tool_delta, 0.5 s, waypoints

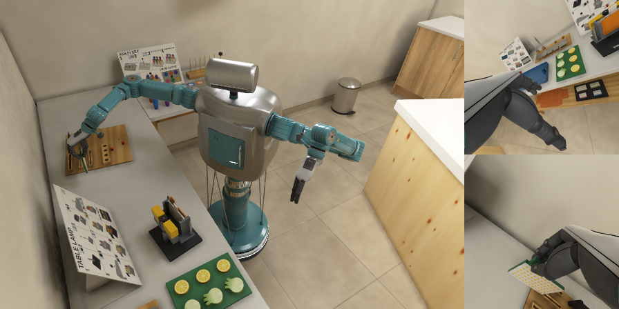R -674 934 1043, -8 100 -2, -92 -8 -38, 3, tips 15 36 124, 24 53 125, 7 55 125. L 273 827 760, 0 100 0, 50 0 87, 96, tips 15 12 123, 21 -106 124, 4 -106 125. Base. Camera 1129, 2 66 75, 100 -3 0

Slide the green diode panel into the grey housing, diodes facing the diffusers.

R650405452500499491497t501515494i498493497m499494497 L500500500 B500500500
